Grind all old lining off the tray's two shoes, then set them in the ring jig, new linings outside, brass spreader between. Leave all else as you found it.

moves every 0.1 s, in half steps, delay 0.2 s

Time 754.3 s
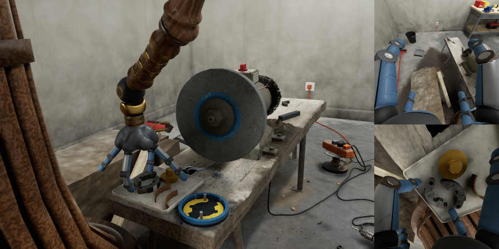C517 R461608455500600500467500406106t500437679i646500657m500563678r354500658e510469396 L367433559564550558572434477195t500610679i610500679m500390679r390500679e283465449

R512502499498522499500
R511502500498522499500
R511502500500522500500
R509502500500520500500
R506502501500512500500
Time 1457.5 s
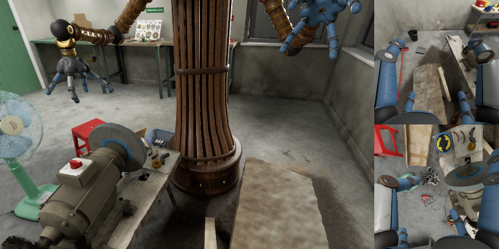C530 R374585484500600500514500401119t500430679i646500658m500569679r354500658e398529584 L604516429455550426425434502195t500610679i610500679m500390679r390500679e654549559

B459541501
B462536500
B468529500
B476521501
B485513501
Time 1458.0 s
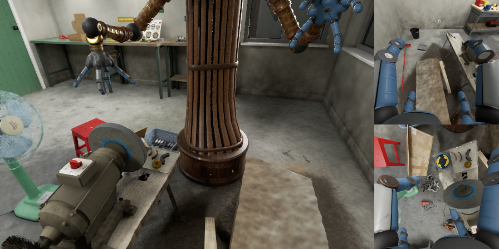C530 R393585508500600500514500401119t500430679i646500658m500569679r354500658e415529608 L623516454455550426425434502195t500610679i610500679m500390679r390500679e671549583

hold
hold
hold
hold
hold
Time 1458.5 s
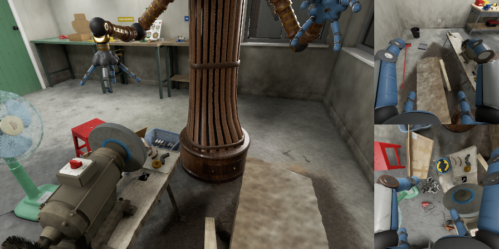C530 R395586511500600500514500401119t500430679i646500658m500569679r354500658e418529612 L625517457455550426425434501195t500610679i610500679m500390679r390500679e674549587

hold
hold
hold
hold
hold
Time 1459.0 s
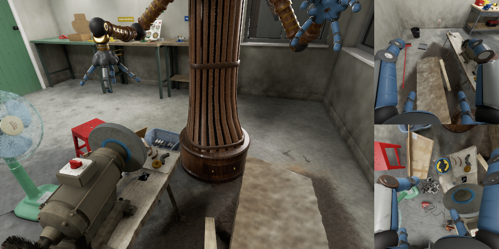C530 R395585511500600500514500401119t500430679i646500658m500569679r354500658e418529612 L625517458455550426425434501195t500610679i610500679m500390679r390500679e674549588

Rt500502501i499500501r502500502
Rt500521504i481501515m499497504r520501515
Rt500547504i444503530m499480509r559502531
Rt500571494i410505532m499471510r592503531
Rt500576479i412504520m499470507r589503519
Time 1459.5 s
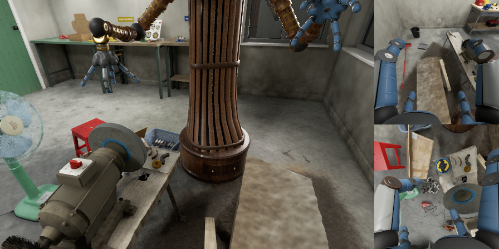C530 R395585511500600500514500401081t500461684i615502679m500562686r386501679e418529612 L625517458455550426425434501195t500610679i610500679m500390679r390500679e674549588

Ri438503505
Rt500526485i470501499m500490500
Rt500509493i487500498m500493499r516500497
Rt500499501i490499494m500492494r513499493
Rt500491507i487497479m501490477r512498477
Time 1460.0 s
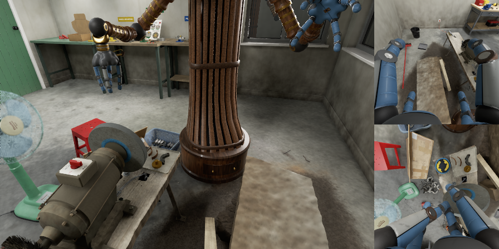C530 R395585511500600500514500401000t500526663i540505691m499538690r462504691e418529612 L625517458455550426425434501195t500610679i610500679m500390679r390500679e674549588

Rt500483512i492496456m501494456r502497455
Rt500480513i503496452m501503453r493497450
Rt500481512i510497463m501501459r488498465
Rt500484510i510499482m501497472
Rt500498500m500504492r496500495
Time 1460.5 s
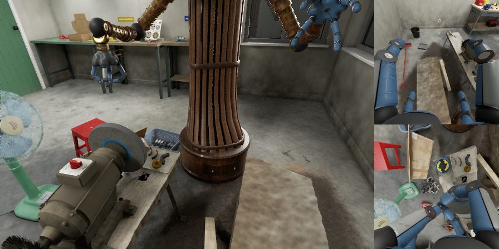C530 R395585511500600500514500401003t500508675i529500639m500531641r470500637e418529612 L625517458455550426425434501195t500610679i610500679m500390679r390500679e674549588

Rt500494503i503500498m500502497r498500498
R514506509499496502500i501500499
R551534529495484503500
R586558547492474504500
R600564554491472505500
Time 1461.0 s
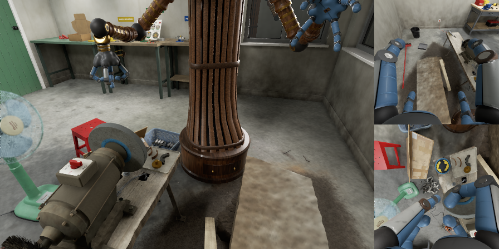C530 R399589514499600499519499402014t500500679i534500632m500534632r466500632e421531616 L625517458455550426425434501195t500610679i610500679m500390679r390500679e674549588

R601564557491470505500
R599566556492470506500e548486581
R599568553493470505500
R598568555493470505500
R598570555492470506500
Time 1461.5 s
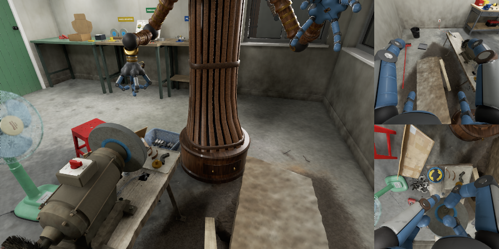C530 R429609529494599489549493413014t500500679i534500632m500534632r466500632e437530639 L625517458455550426425434501195t500610679i610500679m500390679r390500679e674549588

R596572553492468506500
R590580551494466508500
R578592544491464511500
R564604535490460512500
R550616528493458515500e499508492
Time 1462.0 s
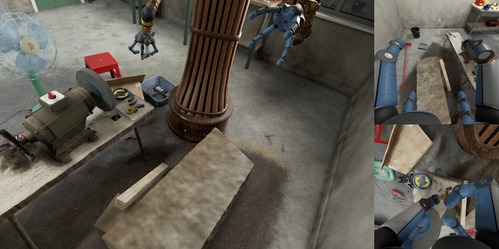C545 R456696591484597484545493411014t500500679i534500632m500534632r466500632e487592698 L594584456433550445430434526195t500610679i610500679m500390679r390500679e682616562

R540622506497456518500e493522478
R530626505499456521500e500532470
R524626505498456523500e509542463
R524626505500456523500e520550456
R522610504501462520500e527548457
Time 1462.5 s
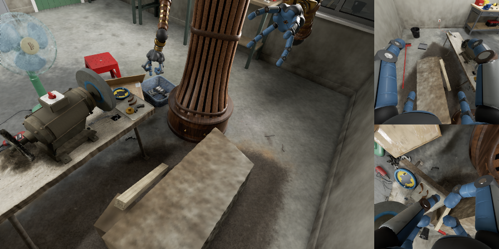C545 R467729592474593474578504437014t500500679i534500632m500534632r466500632e488599691 L594584456433550445430434526195t500610679i610500679m500390679r390500679e682616562

R512562502500478511500e517528472
R501518503
hold
hold
hold
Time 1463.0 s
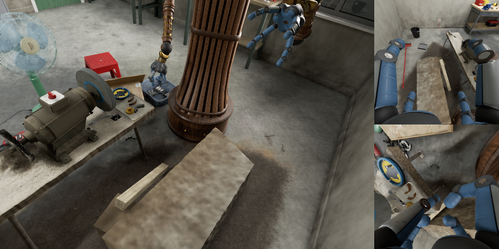C545 R470744592471591469587512452014t500500679i534500632m500534632r466500632e492605685 L594584456433550445430434526195t500610679i610500679m500390679r390500679e682616562

hold
R499498504
R496498505
hold
hold
hold
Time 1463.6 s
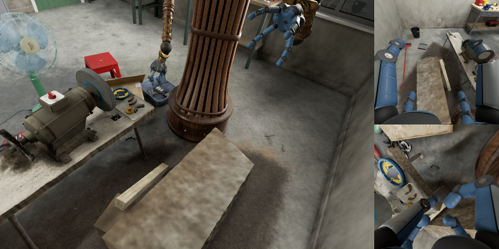C545 R469744592471591470587512452014t500500679i534500632m500534632r466500632e491605686 L594584456433550445430434526195t500610679i610500679m500390679r390500679e682616562

hold
R499504502 L499504502
R499510502e502512501 L499510502e500512500
R500518500e501522503 L501516503e503520497
R502524501e499528502 L501522503e503526497
R501530503e500532500 L499528502e501532498
R499536502e500538500 L499536504e500538500
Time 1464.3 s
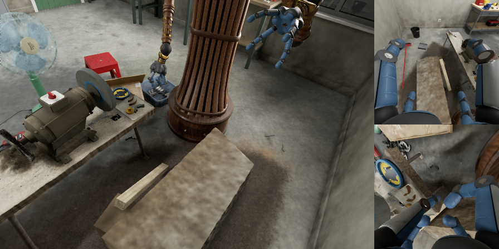C545 R470749592471591470587512452014t500500679i534500632m500534632r466500632e491609686 L594588456433550445430434526195t500610679i610500679m500390679r390500679e682620562

R500542500e501544498 L499542504e499542502
R500548500e501546496 L499546502e495546507
R499550502e502546494 L501550503e493548508
R499548502e501544496 L501546503e496546505
R500542500e501542498 L501540503e500540500
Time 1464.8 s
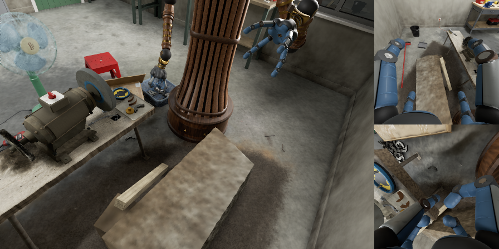C545 R469760593471591470587512452014t500500679i534500632m500534632r466500632e492621685 L594600456433550445430434526195t500610679i610500679m500390679r390500679e681632564

R500538500e500540500 L499538502e501538498
R500538500e500540500 L499538502e501540498
R500540500e500542500 L501538503e501540498
R500540500e500542500 L501540503e500542500
R502538501e497540501 L499538502e503540499
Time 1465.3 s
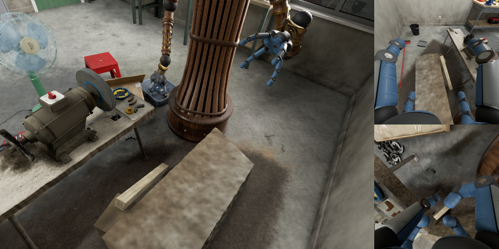C545 R469772592471591470587512452014t500500679i534500632m500534632r466500632e492632685 L594611456433550445430434526195t500610679i610500679m500390679r390500679e681643564

R501540503e498542499 L499540502e500540500
R499540502e500542500 L501538503e500540500
R500540500e500542500 L501538503e501540498
R500540500e500542500 L499540502e501540498
R500540500e500542500 L499540502e501540498
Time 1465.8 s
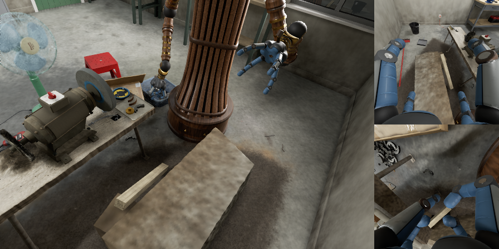C545 R470784592471591470587512452014t500500679i534500632m500534632r466500632e492643685 L594624456433550445430434526195t500610679i610500679m500390679r390500679e681654564

R499540502e500542500 L499538502e501540498
R499542502e501542498 L499540502e500542500
R500542500e501542498 L501540503e499542502
R500540500e498542499 L501538503e500540500
R500538500e497540501 L499538502e501540498
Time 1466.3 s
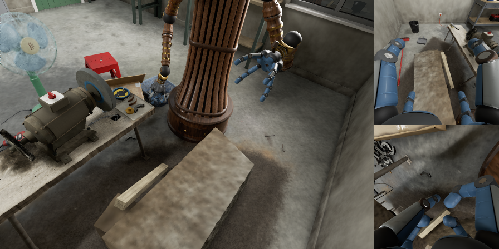C545 R469794592471591470587512452014t500500679i534500632m500534632r466500632e492655685 L594634456433550445430434526195t500610679i610500679m500390679r390500679e681666564

R500540500e500542500 L499540502e500542500
R500540500e500542500 L500540500e500540500
R501540503e500540500 L500538500e503538499
R501538503e500540500 L501536503e503538499
R500540500e500542500 L501538503e500540500
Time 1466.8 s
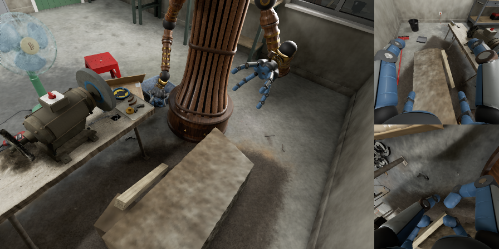C545 R469805592471591470587512452014t500500679i534500632m500534632r466500632e492666685 L594645456433550445430434526195t500610679i610500679m500390679r390500679e681676563

R500542500e501542498 L499540502e497542501
R500538500e500540500 L499538502e500540500
R500538500e500540500 L499538502e501540498
R500538500e500540500 L501538503e503540499
R499542502e500542500 L499540502e500542500
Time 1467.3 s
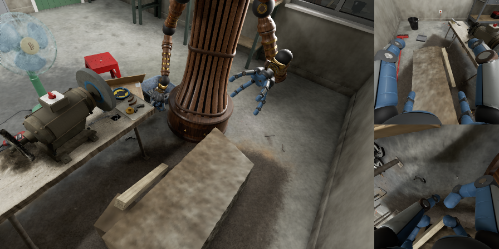C545 R469816592471591470587512452014t500500679i534500632m500534632r466500632e492677685 L594656456433550445430434526195t500610679i610500679m500390679r390500679e681688564

R499542502e501542498 L499540502e500542500
R500542500e501542498 L499540502e500542500
R500538500e498540499 L501538503e503540499
R500538500e497540501 L501538503e503540499
R500542500e500542500 L500540500e500542500
